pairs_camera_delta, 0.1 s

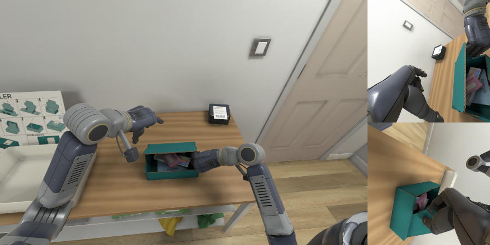R 50 144 632, -35 -13 93, -81 54 -23, 0, tips 16 36 123, 17 50 125, 6 45 63, -10 43 56, -22 41 51. L -124 30 538, -9 41 91, -74 59 -34, 72, tips 15 12 123, 15 -106 124, 6 -44 74, -10 -40 66, -21 -39 60. Base. Camera 653, 0 -72 -69

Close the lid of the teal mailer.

R: position x=+0 y=+2 z=+1 rotation rx=-0.3 ry=-0.1 rz=-0.5 thumb thumb_x=-3 thumb_y=+20 thumb_z=-8 index index_x=+4 index_y=-23 index_z=-12 middle middle_x=+0 middle_y=-1 middle_z=+0 ring ring_x=+0 ring_y=-1 ring_z=+0 little little_x=+1 little_y=-1 little_z=+1 | L: position x=+19 y=-4 z=+6 rotation rx=-3.6 ry=-3.0 rz=-7.7 grip=+1 thumb thumb_x=+0 thumb_y=+0 thumb_z=+0 index index_x=-1 index_y=+0 index_z=+0 middle middle_x=+0 middle_y=+0 middle_z=-1 ring ring_x=+0 ring_y=+0 ring_z=+0 | base forward=+0 left=+0 turn_left=+0.0
